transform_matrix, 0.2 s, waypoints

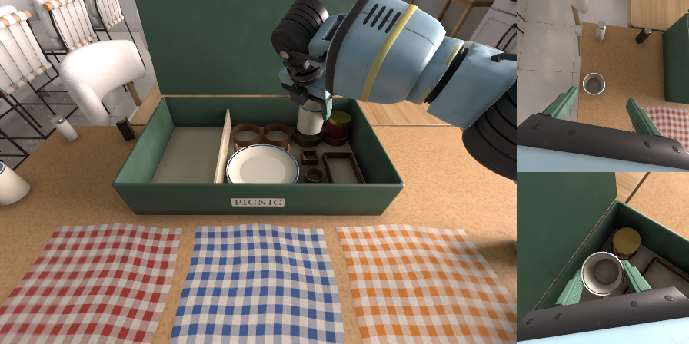R 711 -134 102, 36 -32 -88, -67 -74 -1, 65. L 486 533 183, 46 -10 -88, -18 -98 2, 88. Base. Head 0 48. Camera 241 0 391, 67 0 -74, 0 -100 0
right matrix: 0.645 -0.674 0.360 0.711 -0.592 -0.739 -0.322 -0.134 0.483 -0.005 -0.876 0.102; gripper: 0.065
left matrix: 0.872 -0.179 0.456 0.486 -0.150 -0.984 -0.099 0.533 0.466 0.018 -0.884 0.183; gripper: 0.088
base: 0.000 0.000 0.000
head: -0.001 0.839

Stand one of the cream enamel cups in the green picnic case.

right matrix: 0.645 -0.674 0.360 0.711 -0.592 -0.739 -0.322 -0.134 0.483 -0.005 -0.875 0.098; gripper: 0.055
left matrix: 0.871 -0.178 0.457 0.486 -0.149 -0.984 -0.099 0.533 0.467 0.019 -0.884 0.183
